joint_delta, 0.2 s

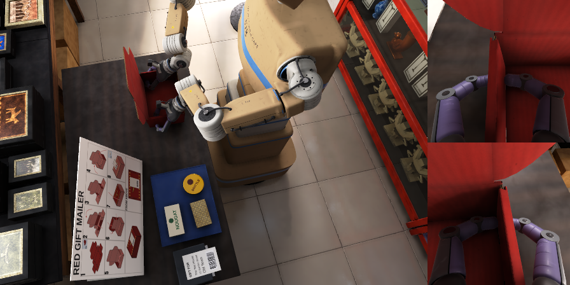R joints 68 9 -96 83 -67 -69 -104, 505 -128 12, 71 -15 -69, -18 -98 2, 5, tips 0 -8 129, 0 13 130. L joints 76 5 -106 87 -62 -59 -104, 497 88 18, 69 2 -73, 2 -100 -1, 14, tips 0 15 130, 0 -15 131. Torso joints 404. Base. Camera 441 700 1191, -13 -38 -92, -97 23 4

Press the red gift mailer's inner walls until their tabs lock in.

R501503494504508500499495t500510492i500480487 L496499491504507483504499t500500501i500500500 B500500500
